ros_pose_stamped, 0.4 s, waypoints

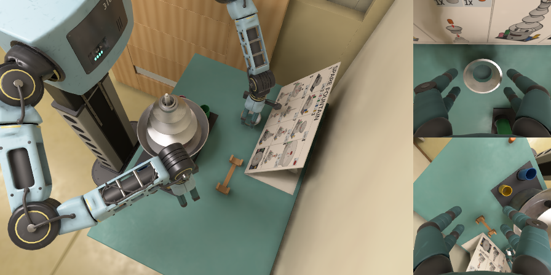R 414 -200 241, 0 1 -100, -79 61 0, 68, tips 19 -42 131, 19 42 131, -19 42 131, -19 -42 131. L 498 218 58, 0 0 -100, -1 -100 0, 82, tips 19 49 131, 19 -49 131, -19 -49 131, -19 49 131. Base. Camera 570 -400 1143, -16 38 -91, 91 42 1
right_pose: {position: {x: 0.4142, y: -0.1998, z: 0.2411}, orientation: {x: -0.443, y: 0.896, z: 0.002, w: 0.002}}
right_gripper: {position: 0.0684}
right_thumb: {thumb_x: 0.0190, thumb_y: -0.0422, thumb_z: 0.1307}
right_index: {index_x: 0.0186, index_y: 0.0424, index_z: 0.1312}
right_middle: {middle_x: -0.0186, middle_y: 0.0416, middle_z: 0.1307}
right_ring: {ring_x: -0.0186, ring_y: -0.0416, ring_z: 0.1310}
left_pose: {position: {x: 0.4976, y: 0.2183, z: 0.0582}, orientation: {x: -1.000, y: 0.003, z: -0.001, w: 0.000}}
left_gripper: {position: 0.0818}
left_thumb: {thumb_x: 0.0188, thumb_y: 0.0491, thumb_z: 0.1306}
left_index: {index_x: 0.0186, index_y: -0.0489, index_z: 0.1311}
left_middle: {middle_x: -0.0186, middle_y: -0.0487, middle_z: 0.1307}
left_ring: {ring_x: -0.0186, ring_y: 0.0486, ring_z: 0.1306}
base: {forward: 0.0000, left: 0.0000, turn_left: 0.000}

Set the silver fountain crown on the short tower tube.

right_pose: {position: {x: 0.4142, y: -0.1999, z: 0.2410}, orientation: {x: -0.443, y: 0.896, z: 0.003, w: 0.003}}
right_gripper: {position: 0.0682}
right_thumb: {thumb_x: 0.0190, thumb_y: -0.0420, thumb_z: 0.1307}
right_index: {index_x: 0.0186, index_y: 0.0424, index_z: 0.1313}
right_middle: {middle_x: -0.0186, middle_y: 0.0414, middle_z: 0.1307}
right_ring: {ring_x: -0.0186, ring_y: -0.0414, ring_z: 0.1310}
left_pose: {position: {x: 0.4954, y: 0.2163, z: 0.0290}, orientation: {x: -1.000, y: 0.003, z: -0.001, w: 0.000}}
left_gripper: {position: 0.0823}
left_thumb: {thumb_x: 0.0188, thumb_y: 0.0493, thumb_z: 0.1306}
left_index: {index_x: 0.0186, index_y: -0.0492, index_z: 0.1310}
left_middle: {middle_x: -0.0186, middle_y: -0.0490, middle_z: 0.1307}
left_ring: {ring_x: -0.0186, ring_y: 0.0492, ring_z: 0.1305}
base: {forward: -0.0001, left: -0.0001, turn_left: 0.000}
